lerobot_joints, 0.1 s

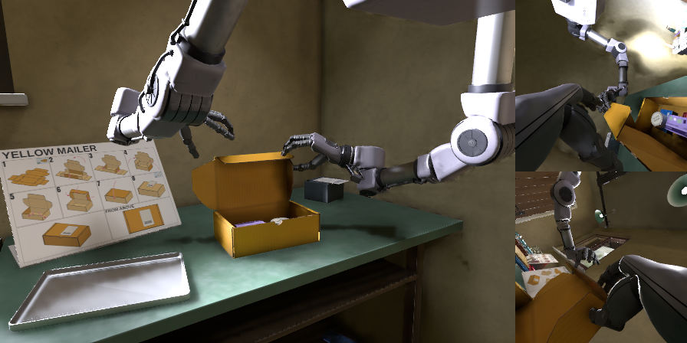R joints -4 4 75 -61 62 41, 473 -99 977, 69 60 -40, 5 52 85, 38, tips 14 22 124, 23 76 125, 5 73 125, -13 69 121, -33 70 109. L joints 38 10 45 -104 109 47, 534 111 1033, 12 -65 -75, 58 66 -47, 96, tips 15 9 124, 26 -102 125, 5 -103 125, -16 -103 122, -39 -100 104. Torso joints 571. Base. Camera -285 472 1109, 84 -51 -17, -52 -85 -3
{"right_j1.pos": -4.3, "right_j2.pos": 3.7, "right_j3.pos": 75.0, "right_j4.pos": -61.4, "right_j5.pos": 61.7, "right_j6.pos": 41.5, "right_grip.pos": 39, "right_thumb_x.pos": 14.1, "right_thumb_y.pos": 22.2, "right_thumb_z.pos": 123.7, "right_index_x.pos": 23.1, "right_index_y.pos": 76.1, "right_index_z.pos": 125.1, "right_middle_x.pos": 5.0, "right_middle_y.pos": 73.4, "right_middle_z.pos": 124.7, "right_ring_x.pos": -12.7, "right_ring_y.pos": 68.6, "right_ring_z.pos": 121.3, "right_little_x.pos": -32.9, "right_little_y.pos": 69.9, "right_little_z.pos": 109.3, "left_j1.pos": 38.0, "left_j2.pos": 9.9, "left_j3.pos": 45.0, "left_j4.pos": -104.1, "left_j5.pos": 108.9, "left_j6.pos": 47.1, "left_grip.pos": 100, "left_thumb_x.pos": 15.1, "left_thumb_y.pos": 9.2, "left_thumb_z.pos": 123.8, "left_index_x.pos": 25.6, "left_index_y.pos": -102.4, "left_index_z.pos": 125.5, "left_middle_x.pos": 5.0, "left_middle_y.pos": -102.6, "left_middle_z.pos": 125.4, "left_ring_x.pos": -15.8, "left_ring_y.pos": -102.7, "left_ring_z.pos": 121.7, "left_little_x.pos": -39.2, "left_little_y.pos": -99.7, "left_little_z.pos": 104.5, "t1.pos": 570.7, "forward.pos": 0.0, "left.pos": 0.0, "turn_left.pos": 0.0}

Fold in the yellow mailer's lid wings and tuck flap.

{"right_j1.pos": -4.2, "right_j2.pos": 3.5, "right_j3.pos": 74.8, "right_j4.pos": -61.5, "right_j5.pos": 61.7, "right_j6.pos": 41.4, "right_grip.pos": 36, "right_thumb_x.pos": 15.1, "right_thumb_y.pos": 23.4, "right_thumb_z.pos": 123.7, "right_index_x.pos": 23.1, "right_index_y.pos": 73.1, "right_index_z.pos": 125.1, "right_middle_x.pos": 5.0, "right_middle_y.pos": 72.4, "right_middle_z.pos": 124.7, "right_ring_x.pos": -12.8, "right_ring_y.pos": 68.6, "right_ring_z.pos": 121.3, "right_little_x.pos": -33.3, "right_little_y.pos": 70.1, "right_little_z.pos": 109.3, "left_j1.pos": 38.2, "left_j2.pos": 9.7, "left_j3.pos": 41.7, "left_j4.pos": -107.6, "left_j5.pos": 108.6, "left_j6.pos": 42.1, "left_grip.pos": 100, "left_thumb_x.pos": 15.1, "left_thumb_y.pos": 8.4, "left_thumb_z.pos": 123.7, "left_index_x.pos": 26.1, "left_index_y.pos": -102.3, "left_index_z.pos": 125.7, "left_middle_x.pos": 5.0, "left_middle_y.pos": -102.8, "left_middle_z.pos": 125.4, "left_ring_x.pos": -16.0, "left_ring_y.pos": -102.9, "left_ring_z.pos": 121.7, "left_little_x.pos": -39.1, "left_little_y.pos": -98.9, "left_little_z.pos": 104.6, "t1.pos": 570.6, "forward.pos": 0.2, "left.pos": 0.0, "turn_left.pos": 0.0}
